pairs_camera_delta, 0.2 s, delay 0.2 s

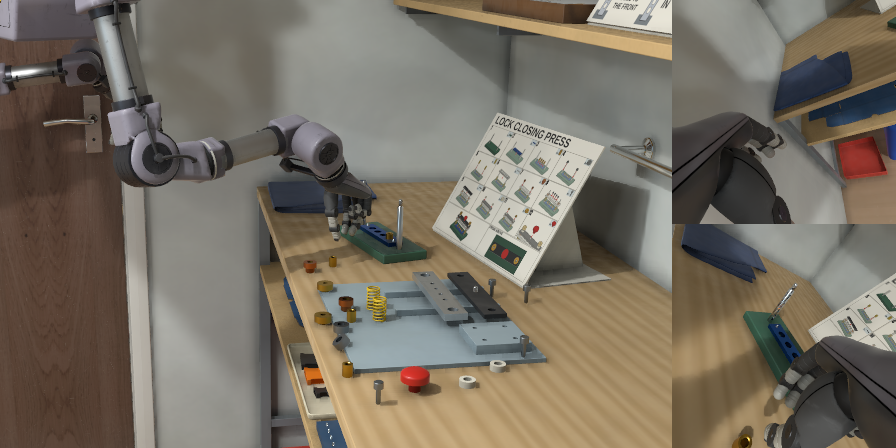R 13 14 1881, 1 95 30, 54 -26 80, 25, tips 15 27 125, 22 67 125, 5 67 125, -11 40 66, -27 38 60. L -483 -208 2264, -1 96 27, -82 14 -55, 96, tips 15 12 123, 26 -105 124, 5 -106 125, -16 -106 122, -40 -102 103. Base. Camera 589, 1 -96 -27

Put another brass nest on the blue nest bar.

R: position x=-19 y=+26 z=-9 rotation rx=+0.0 ry=+1.9 rz=+0.5 grip=-1 thumb thumb_x=+0 thumb_y=+0 thumb_z=+0 index index_x=+0 index_y=+1 index_z=+0 middle middle_x=+0 middle_y=+1 middle_z=+0 ring ring_x=+0 ring_y=+0 ring_z=+0 little little_x=+0 little_y=+0 little_z=+0 | L: position x=+0 y=+0 z=+0 rotation rx=+0.1 ry=+0.0 rz=+0.0 thumb thumb_x=+0 thumb_y=+0 thumb_z=+0 | base forward=+0 left=+0 turn_left=+0.0
